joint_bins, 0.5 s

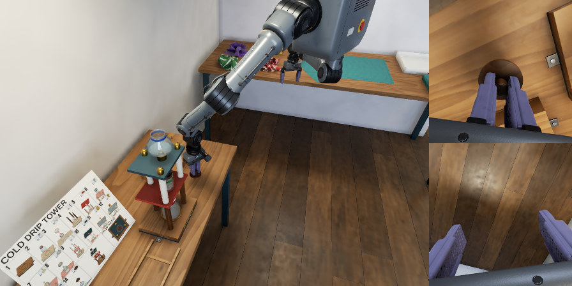R joints -6 -11 38 107 -39 -98 35, 329 -379 971, 0 1 -100, 58 82 0, 94. L joints 11 58 -54 71 -42 -19 73, 294 485 823, 0 0 -100, 16 99 0, 16. Torso joints 666. Base. Camera -444 1124 1763, 54 -57 -62, -73 -68 -1

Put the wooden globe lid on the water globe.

128 128 128 128 128 128 128 255 118 192 141 217 105 130 182 20 128 128 128 128
